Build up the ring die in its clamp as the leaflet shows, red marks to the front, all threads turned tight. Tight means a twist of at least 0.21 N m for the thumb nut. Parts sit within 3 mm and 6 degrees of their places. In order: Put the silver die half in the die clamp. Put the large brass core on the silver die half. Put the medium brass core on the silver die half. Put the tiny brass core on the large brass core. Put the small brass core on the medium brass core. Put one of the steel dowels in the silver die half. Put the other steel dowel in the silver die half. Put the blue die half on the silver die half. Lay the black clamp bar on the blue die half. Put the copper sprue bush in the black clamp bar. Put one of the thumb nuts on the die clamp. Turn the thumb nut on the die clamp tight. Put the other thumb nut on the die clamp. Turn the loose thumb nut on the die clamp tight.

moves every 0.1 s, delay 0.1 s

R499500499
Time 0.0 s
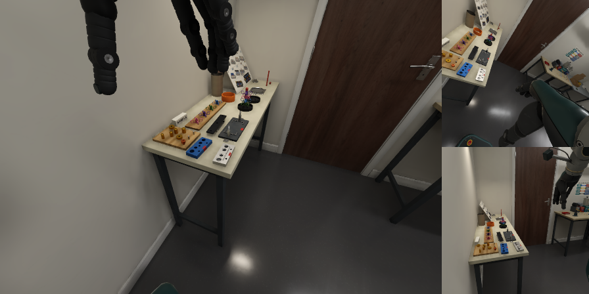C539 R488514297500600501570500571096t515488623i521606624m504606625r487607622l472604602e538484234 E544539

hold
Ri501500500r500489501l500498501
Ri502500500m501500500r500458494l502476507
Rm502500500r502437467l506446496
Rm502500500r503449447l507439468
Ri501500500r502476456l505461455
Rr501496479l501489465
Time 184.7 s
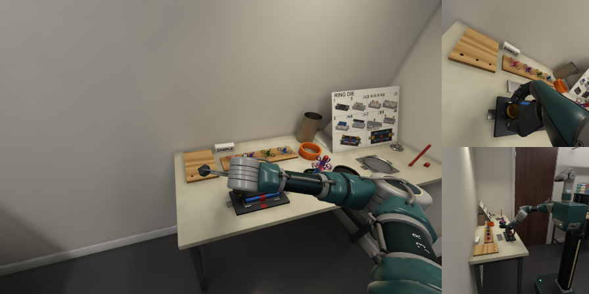C538 R518624340502600499502501600038t515520625i524573625m506573626r490541563l479539558e600580296 E489538

R499499499500448501500
R498499499500450501500r500500502e521481480
R499498500500454502500
R500498500500457502500r500499501
R500499499499458501500
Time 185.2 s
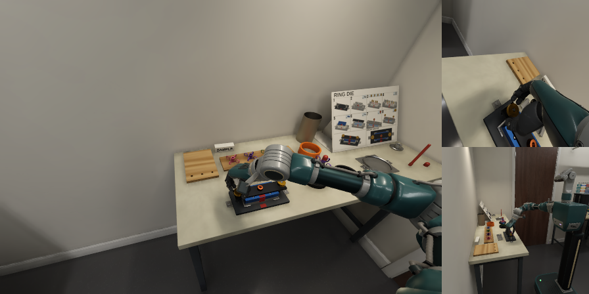C538 R518623340502600499422502563038t515521625i524573625m506573626r490541565l479539559e609573288 E489538

R499499500499458501500
R498499500499457501500
R499499499500453501500
R499499499500449501500
R500499499499448501500e469504529
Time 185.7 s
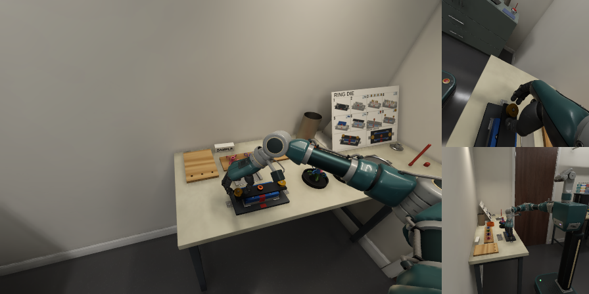C538 R518623340502600500401502485038t515521625i524573625m506573626r490540566l479539559e600577297 E489538

R499499499499447501500t500504500i500496500m500496500
R499499499500447500500t500510500i500491500m500490500
R500500499500448500500t500512500i500488500m500488500
R500500499500448499500t500506499i499498500m500497499e462493524
R500500499500460499500t501515495i499495498m500496497r500500498l500501498
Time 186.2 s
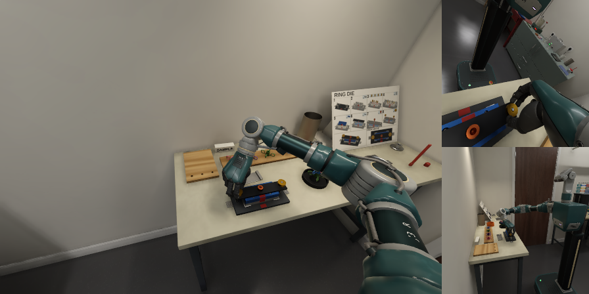C538 R518623340500600499456499410023t515527625i524565626m506565626r490540566l479539559e581577311 E489538

R500500499500500498500t502526490i498490496m500491495r500500497l501500497
R500500498500538498500t502529488i498486495m499488494l501501497e525501486
R500499498501554499500t502529489i498485495m499486495r500500497l501501497
R499499498501556499500r500500497
R498499498501557499500l500500498e541495469
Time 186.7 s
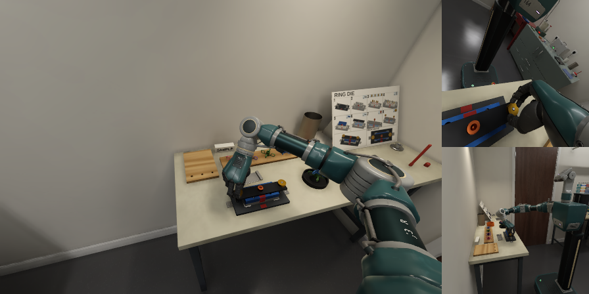C538 R518623340501600499429500429021t515529624i524565625m505565624r490540562l479540555e592577304 E489538

R499500498501556499500r500500497l500500498
R499500498501554500500
R498500498501552500500t504530488r500501497l500501498
R498499498501548500500
R498499498501544500500
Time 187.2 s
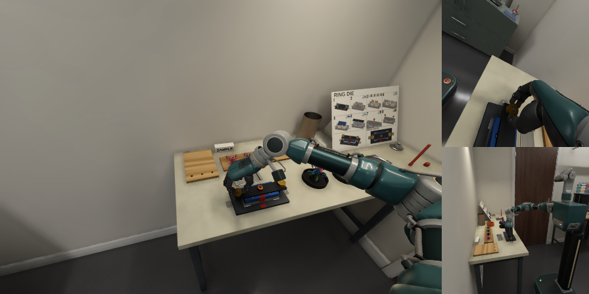C538 R518623340502600499402502521020t514529624i525564625m505564625r491541558l479540552e607572290 E489538

R498500498501542499500r499501499l500501499
R498500498501542499500e500510497
R497500499501543500500e494522502
R498500499502548500500t505530488r500501499e486529509
R498500499502553499500t505527490i497488496m500488495
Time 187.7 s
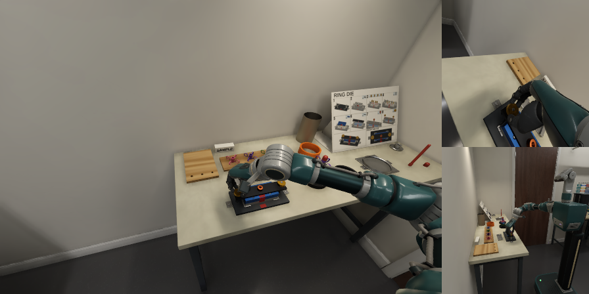C538 R518624340501600498446502584020t513529624i525564625m505565625r490542557l478542551e606580290 E489538

R498500499501556499500t502513497i499495499m500494498
R498500499501556499500t500499500i500501500m500499500r500499500
R498499499502540499500m500501500
R499499499501518499500t503498500i500502500
R500500499500490499500t502499500i500503500m500501499
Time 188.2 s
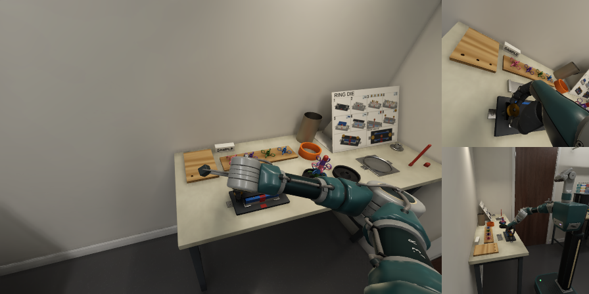C538 R518623340501600499527501596025t512527624i525565625m505568626r490541556l478542551e591589301 E489538

R500500499500466500500t501497500i500504500m500502499
R501499498500453500500t502492500i500507500m500507500r500499502l500498504
R500498498500449501500i499505501m501505501r500499506l500499503
R499498499500450501500t501496500r500499505l501498504e528480475
R499498500500452502500t501500500l501499504
